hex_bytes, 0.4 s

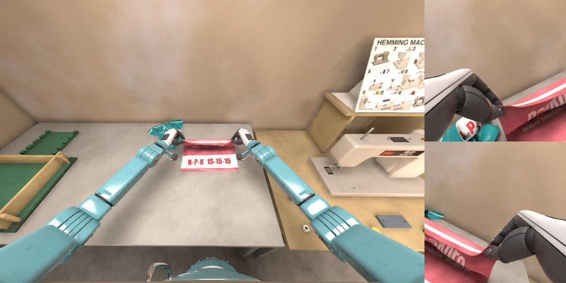R 110 522 519, -41 77 49, -1 -54 84, 0, tips 16 40 125, 17 51 126, 7 45 63. L -153 521 518, 40 77 49, 1 53 -85, 0, tips 15 -41 124, 17 -54 125, 6 -44 65. Base. Head 0 46. Camera 610, 0 72 70, 100 0 0

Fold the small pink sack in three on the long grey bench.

7F84C67D97868B47ACFFF80080080080080080080080080081FB4A7EB88B8A3837FFF7FE7EF7FF80680E7F6800800800800800800800800
